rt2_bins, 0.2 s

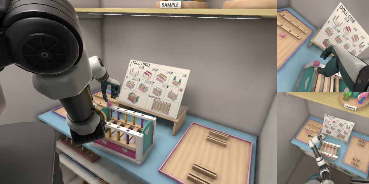R 525 -375 206, 0 0 -100, 57 -82 0, 36, tips 15 21 124, 23 72 125, 6 72 125, -10 41 66, -21 39 60. Base. Camera -291 -217 601, 85 -33 -40, -35 -94 3

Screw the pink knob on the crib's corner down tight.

0 130 130 128 128 129 150 160 128 128 128 128 128 128 128 128 128 128 128 128 128 128 128 128 128 128
